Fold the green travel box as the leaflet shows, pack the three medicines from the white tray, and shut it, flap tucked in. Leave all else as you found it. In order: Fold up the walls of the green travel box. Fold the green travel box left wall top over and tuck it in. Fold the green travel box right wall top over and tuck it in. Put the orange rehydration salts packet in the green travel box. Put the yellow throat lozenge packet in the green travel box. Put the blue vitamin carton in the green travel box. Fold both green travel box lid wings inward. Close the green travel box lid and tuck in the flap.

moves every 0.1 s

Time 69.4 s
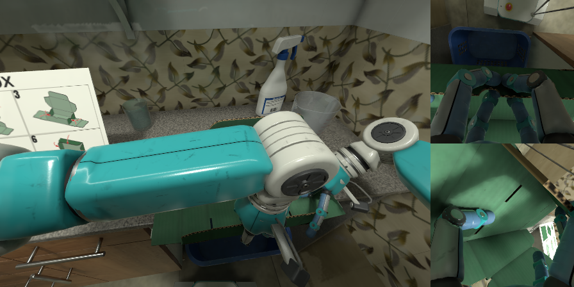C544 R543590297430571490429430498080t500479620i592500612m500573623r421500621e585545230 L520585277500600501444500417000t500508620i511500619m500495622r494500622e448530264 E500545

R498505498500500500500t500478506i497500503r486500492 Li471499475m499536462
Rt500473506i496500504r495500496 Li471499475m499536461
Rt500469505i495500505r499500499 Li471499475m499536461
Rt500466504i488500508 Li471499475m499536461
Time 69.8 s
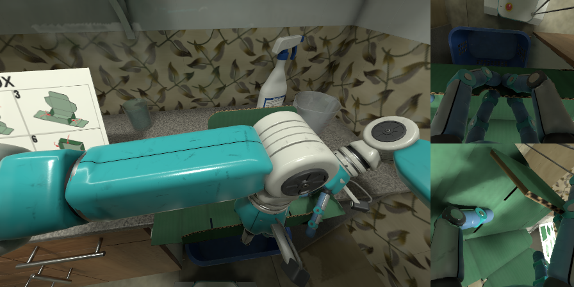C544 R543589297430571490429430498083t500477622i592500613m500573623r413500615e585545230 L520585277500600501444500417000t500508620i511500619m500495622r494500622e449530264 E500545

Rt500464503i487500508 Li471499475m499536461
R499508498t500464503 Li471499475m499536461
Rt500464502i494500503 Li471499475m499536461
Rt500464502i497500501 Lt499478483i471499475m499536461
Lt499478483i471499475m499536461
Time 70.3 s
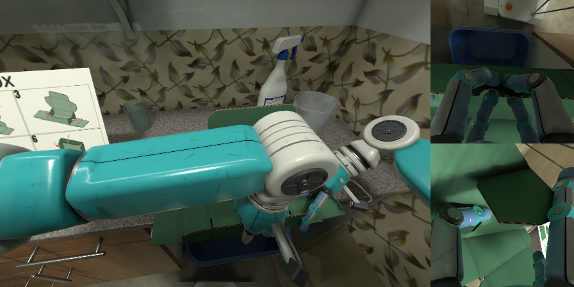C544 R543589297430571490429429497085t500474622i581500620m500573623r413500615e585545230 L520585278500600501444501417000t500508620i511500619m500495622r494500622e449530265 E500545

Lt499478483i471499475m499536461
Li471499475m499536461
Li471499475m499536461
Li471499475m499536461
Li471499475m499536461
Li471499475m499536461
Li471499475m499536461
Lt500487492i482499488m499524482r523500483
Lt500499499i498500499m500503499r503500499
Lt500501500i501500500m500499500r499500500
Lt500502500i503500500m500498500r498500500
Lt500503500i504500500m500497499r497500499
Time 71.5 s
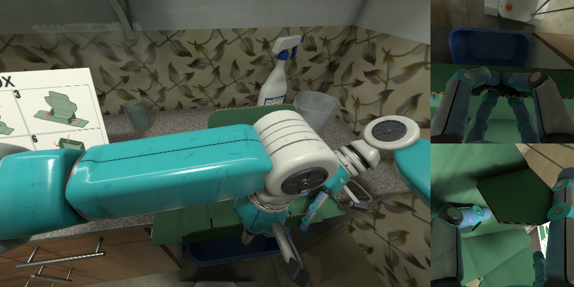C544 R543588297430571490429429497085t500474622i581500620m500573623r413500615e585545230 L520585278500600500444500417004t500510621i512500619m500493623r492500623e449530265 E500545

Lt500508500i509500501m500490499r490500499
Lt500513502i512500503m500483500r485500500
Lt500510502i509500503m500482500r483500500
Lt500505502i504500503m500490501r491500501
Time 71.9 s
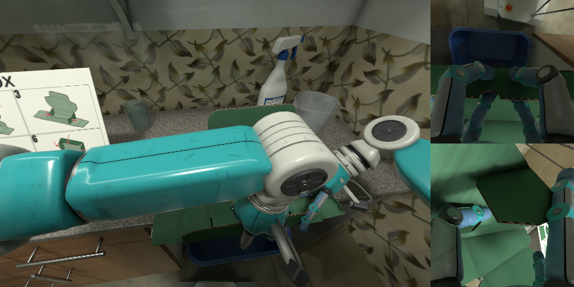C544 R543588297430571490429429497086t500474622i580500621m500573623r413500615e585545231 L520585277500600500444500417028t500521622i522500621m500480622r480500622e449530265 E500545

Lt500501501i500500501m500497501r497500501
Li499500501m500501501r501500501
hold
hold
Lm500501500r501500500
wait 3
L501499502
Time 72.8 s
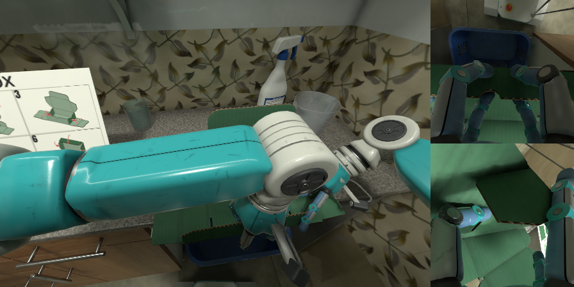C544 R543588297430571490429429497086t500474622i580500621m500573623r413500615e585545231 L520585277500600500444500417032t500522623i523500623m500477623r477500623e449530265 E500545

hold
hold
L501500501
hold
L500498501t500497500i497500500m500503500r503500500
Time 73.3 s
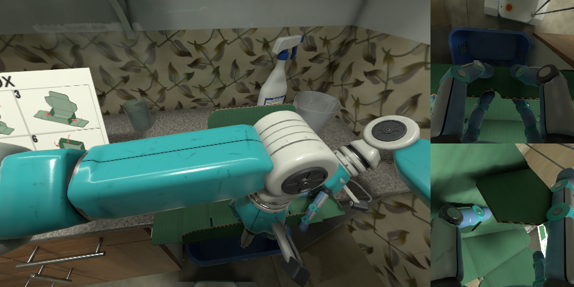C544 R543588297430571490429429497086t500474622i580500621m500573623r413500615e585545231 L520585278500600500444500417032t500522623i523500623m500477623r477500623e449530265 E500545

L500487501t500489500i488500500m500512500r511500500
L499476501t500488500i488500500r512500500
L490475499501501498500t500493500i492500500m500508500r508500500
L478480498503501495500t500492496i487500494m500512494r513500494
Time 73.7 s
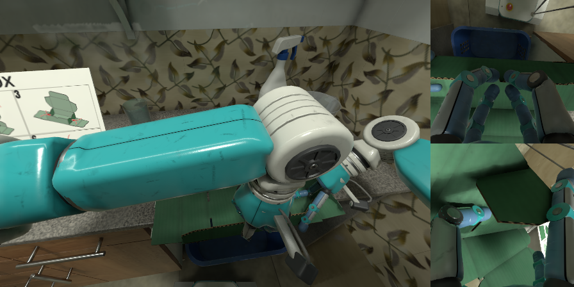C544 R542588297430570490430429497086t500474622i580500621m500573623r413500615e585545231 L518577278502600501443502418011t500512623i513500624m500487623r487500623e446530266 E500545

L464487497504502492500t500498500i497500500m500503500r503500500
L454493496506503489500t500493497i489500495m500511495r510500495
L451497498507503488500t500491495i486500492m500514492r513500492
L451499502506503487500t500501501i501500501m500499501r499500501
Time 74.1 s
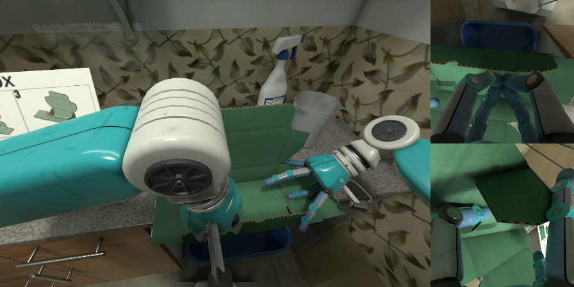C544 R543588297430571490429429497086t500474622i580500621m500573623r413500615e585545231 L500573276517598509442518421001t500507621i507500621m500493621r493500621e420533263 E500545

L455504513506502486500t500499500i498500499m500502499r501500500e431492481
L460511524505502485500t500499500
L463515530505502484500t500500501i501500501m500499501r499500501
L464516533505502484500t500501501
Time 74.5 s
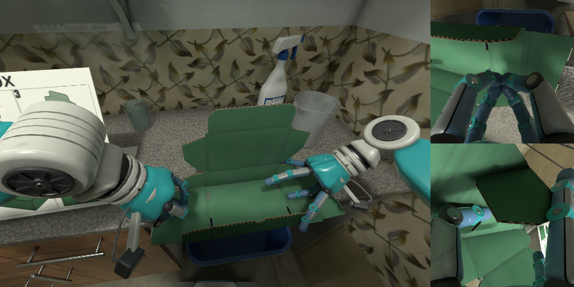C544 R543588297430571490429429497086t500474622i580500621m500573623r413500615e585545230 L482578285540590516446537425003t500509623i508500622m500492622r492500622e393528254 E500545

L468514534504501490500
L473514536503500496500
L482513537500499505500
L489512535498498512500
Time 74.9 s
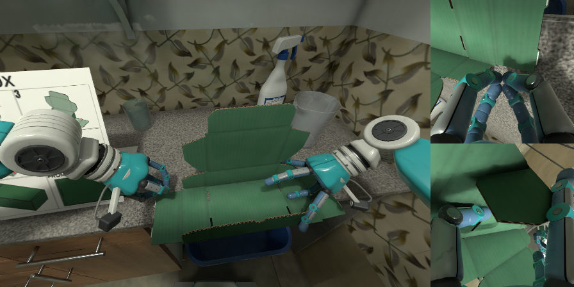C544 R543588297430571490429429497086t500473622i580500621m500573623r413500615e585545231 L471584301545587519448543426006t500509623i509500623m500490623r491500623e385523255 E500545

L499509528499499508500
L508506519501500499500
L515503512502501491500
L520501507503502486500
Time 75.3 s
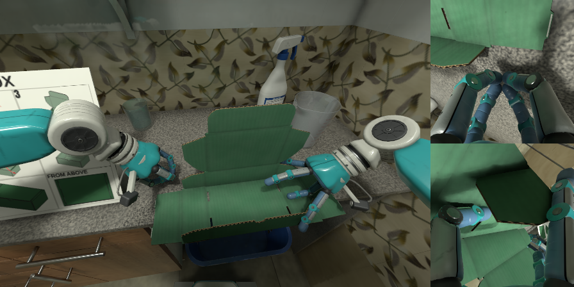C544 R543588297430571490429429497086t500474622i580500621m500573623r413500615e585545230 L473588310544588519447543427006t500509623i509500623m500490623r491500623e391523260 E500545

L520500501504502485500
L516500496505502487500
L511499489505501491500
L508499482505501494500
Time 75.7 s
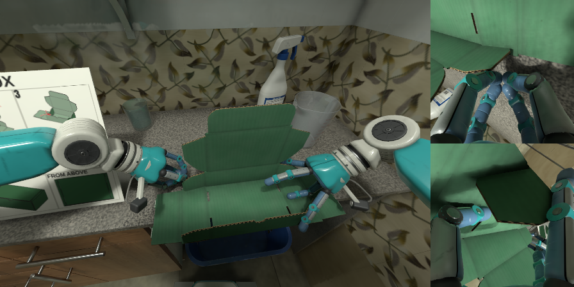C544 R543588297430571490429429497086t500474622i580500621m500573623r413500615e585545230 L481587308561576523455557431006t500509623i509500623m500490623r491500623e391526256 E500545

L507499480505501496500i501500500
L508499480504501499500
L511499480504500503500
L514498482505498507500
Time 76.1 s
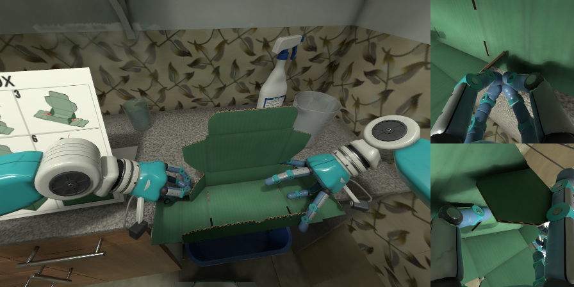C544 R543588297430571490429429497086t500474622i580500621m500573623r413500615e585545230 L483587300563573527455562435006t500509623i508500623m500490623r491500623e391531247 E500545

L516497486505497509500
L518497489504497511500
L521498493503496514500i502500500
L522498497503495515500
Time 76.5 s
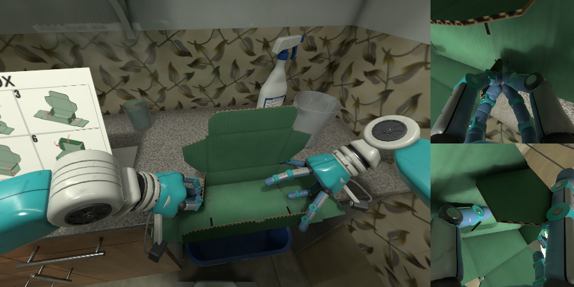C544 R543588297430571490429429497086t500474622i580500621m500573623r413500615e585545231 L491586294547581536448558437006t500509623i509500623m500490623r491500623e402538242 E500545

L522496503503495515500i502500501
L521496507502494514500i500500501
L521497510501494514500i499500500
L519497512500495513500
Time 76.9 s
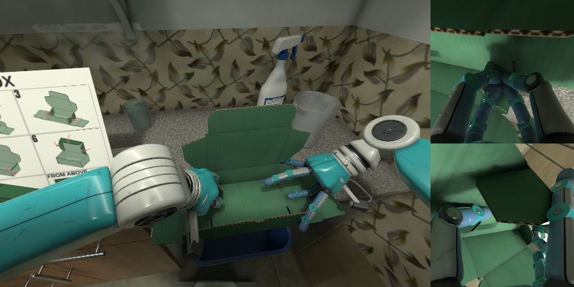C544 R543588297430571490429429497086t500473622i580500621m500573623r413500615e585545231 L500585296526587542442549435005t500509623i510500624m500491623r491500623e419542246 E500545

L512498509500497508500
L504499503500499503500
hold
hold
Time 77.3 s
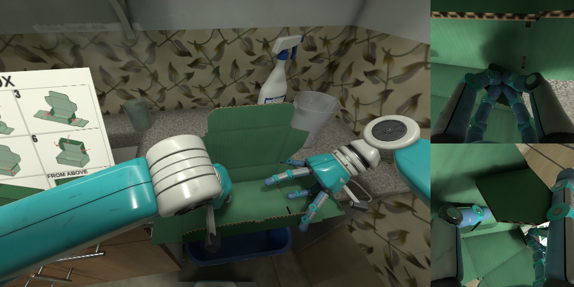C544 R543588297430571490429429497086t500473622i580500621m500573623r413500615e585545231 L503584298518588543440545433005t500509623i510500623m500491623r491500623e425541249 E500545

hold
L500487495497499502500
L498475488493499503500m500499501
L495475482492499501500
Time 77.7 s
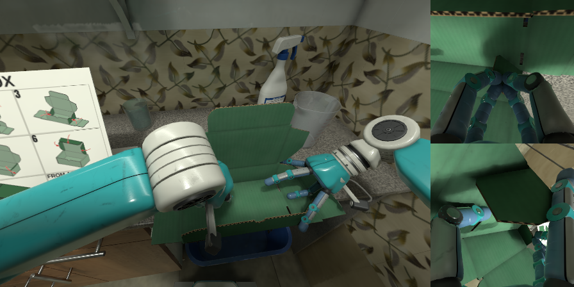C544 R542588297430571490429429497086t500473622i580500621m500573623r413500615e585545231 L502579295516591539440540431005t500509623i510500623m500491623r491500623e426541250 E500545

L491483477491500497500
L486490471489501492500e477503484
L482496467489502488500m500501499
L480499466489503487500
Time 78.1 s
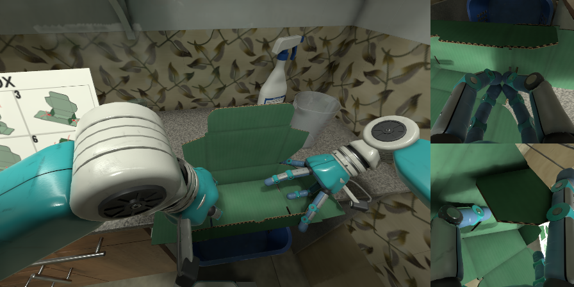C544 R542589297430571490429429497086t500473622i580500621m500573623r413500615e585545230 L496575282526593524443535426006t500509623i509500623m500490624r491500623e417543242 E500545

L480501466489503486500
L480508467493502485500
L480517469497502484500
L486525478500501486500
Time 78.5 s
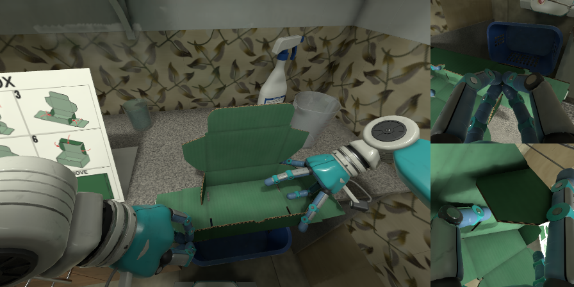C544 R542589297430571490429429497086t500473622i580500621m500573623r413500615e585545231 L487578267548587513448539424005t500509623i509500623m500491623r491500623e399541225 E500545

L492527489503501488500
L497522501503501492500
L499515512503500495500
L500508520
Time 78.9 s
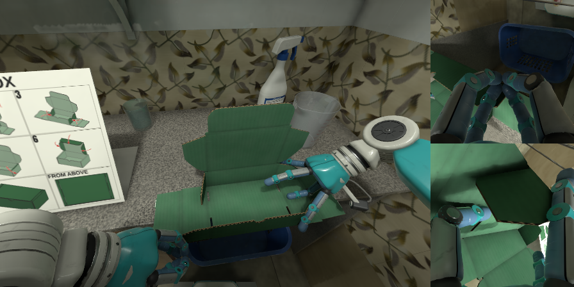C544 R542589297430571490429429497086t500473622i580500621m500573623r413500615e585545231 L485588266559579516454549426005t500509623i509500623m500491623r491500623e393539219 E500545

L500503522501500499500
L502500523500500500500
L504499523498500502500
L506498522496500503500
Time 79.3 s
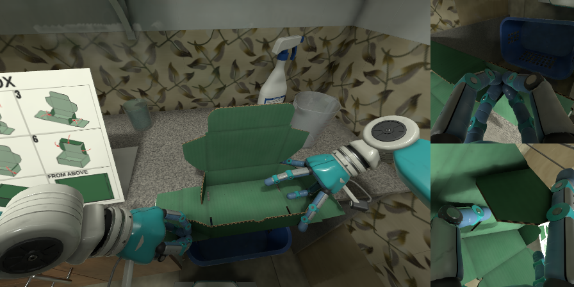C544 R542589297430571490429429497086t500473622i579500621m500573623r413500615e585545231 L486589275559580515453549426005t500509623i509500623m500491623r491500623e395539227 E500545

L508498522495500504500m500499501
L512497519495500506500
L516496516495499509500
L519495512494499511500
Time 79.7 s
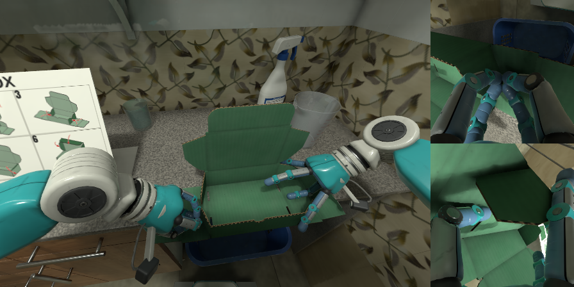C544 R543589297430571490429429497086t500473622i579500621m500573623r413500615e585545231 L491588283551586510450539423005t500509623i509500623m500491623r491500623e403540239 E500545

L520495509494500512500m500499500
L522495505494501513500
L524494502494500513500
L524494498494500514500
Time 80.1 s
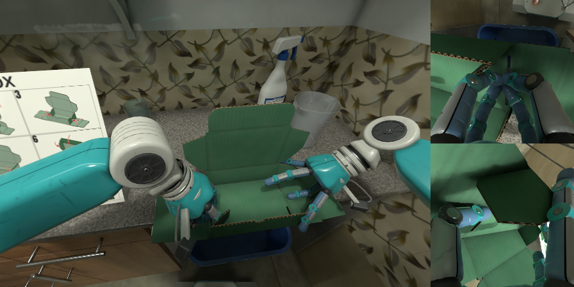C544 R543589297430571490429429497086t500473622i580500621m500573623r413500615e585545230 L499586285534594502444522420006t500509623i508500622m500490623r491500623e418540250 E500545

L521493497494501514500i502500501
L512489499500504512500
L503485502507507510500i502500501m500501500
L498483504510508509500
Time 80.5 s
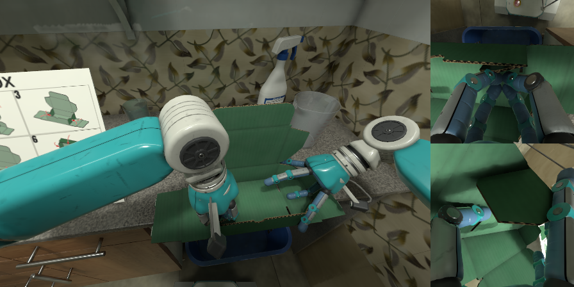C544 R542589297430571490429429497086t500473622i580500621m500573623r413500615e585545230 L504582284516599502436511424006t500509623i509500623m500490623r491500623e428537258 E500545

L497483504510508509500
L494486501509510508500
L489489497508511507500
L481493492506513506500i499500500
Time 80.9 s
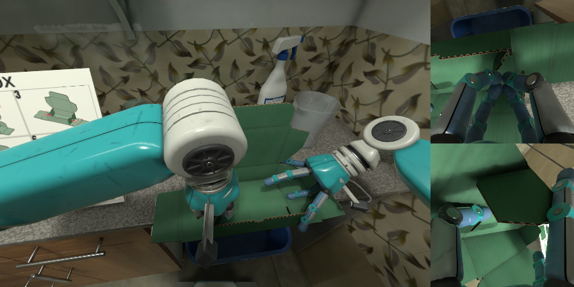C544 R542589297430571490429429497086t500473622i580500621m500573623r413500615e585545230 L502576285506599513426513434005t500509623i510500623m500491624r491500623e428534262 E500545

L477497487504514505500
L474498485504515505500
L474498485503515505500
L474499485503515505500
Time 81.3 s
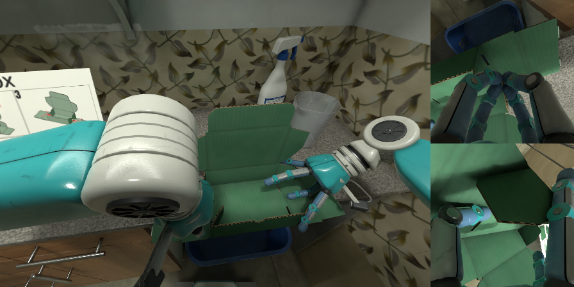C544 R542589297430571490429429497086t500473622i580500621m500573623r413500615e585545230 L491575279502598520413512453005t500509623i509500624m500491624r491500623e417533263 E500545

L474499485503515505500
L474499485503515505500
L476499487503513505500
L485499492502508503500
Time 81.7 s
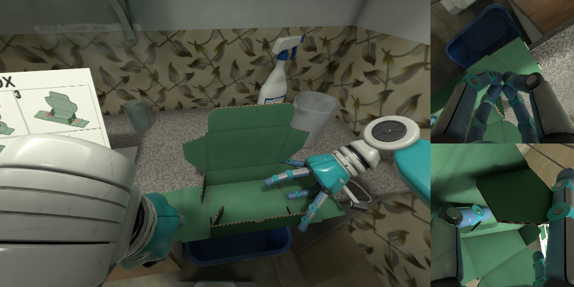C544 R542589297430571490429429497086t500473622i580500621m500573623r413500615e585545230 L478575272500597525403506476005t500509623i509500624m500491624r491500623e406530262 E500545

hold
hold
hold
Rt500499502i504500498 L501499501
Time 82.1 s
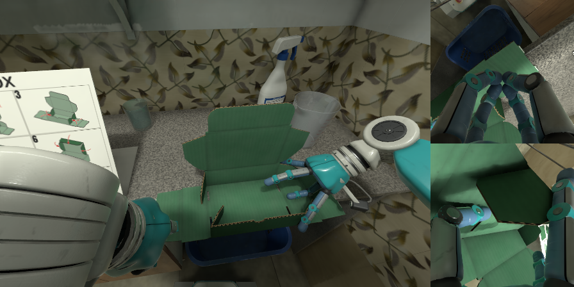C544 R542589297430571490429429497086t500473622i580500621m500573623r413500615e585545230 L477575271500597526402506479005t500509623i509500624m500491624r491500623e404529262 E500545

Rt500500501i506500496
Rt500500502i507500496
Rt500494503i507500495
Rt500486505i506500495
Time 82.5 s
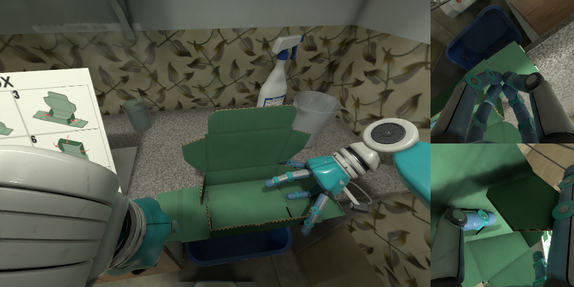C544 R543590296431571491429430498078t500481620i586500617m500573623r412500615e585545230 L477574271500597526403506478005t500509623i509500624m500491624r491500623e404529262 E500545

Rt500478506i501500499
hold
hold
Rt500486504
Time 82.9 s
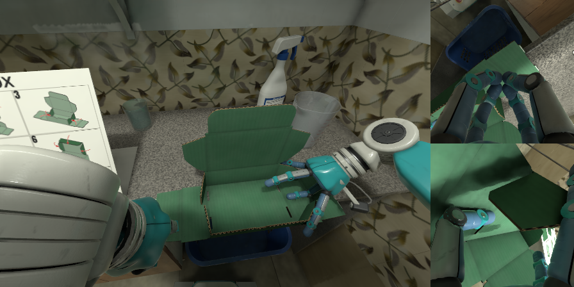C544 R543590297430571491429430498080t500479621i588500615m500573623r412500615e585545230 L477574271500597526403506478005t500509623i509500624m500491624r491500623e404529262 E500545

Rt500481504
Rt500475504
Rt500469504
Rt500466504
